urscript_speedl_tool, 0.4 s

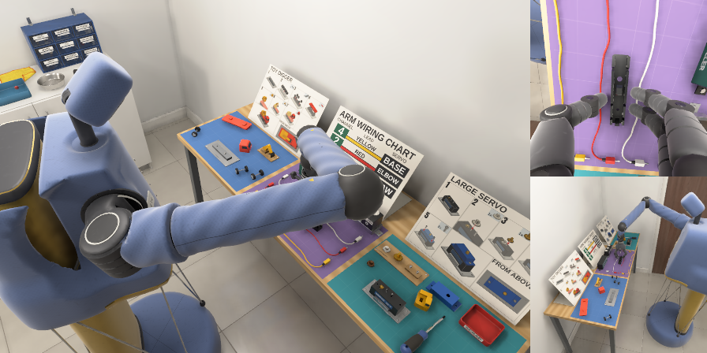R 156 1103 969, 1 100 1, 75 -1 66, 37, tips 0 -31 176, 15 29 178, -15 29 178. Base. Camera 1154, 0 69 72, 100 0 0

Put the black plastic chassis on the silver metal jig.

speedl(in_tool([-0.001, 0.000, 0.025, -0.02, 0.01, -0.02]), a=5)
rq_move(192)
set_thumb([0.000, 0.000, 0.000])
set_index([0.000, 0.000, 0.000])
set_middle([0.000, 0.000, 0.000])
set_base([0.000, 0.000, 0.000])
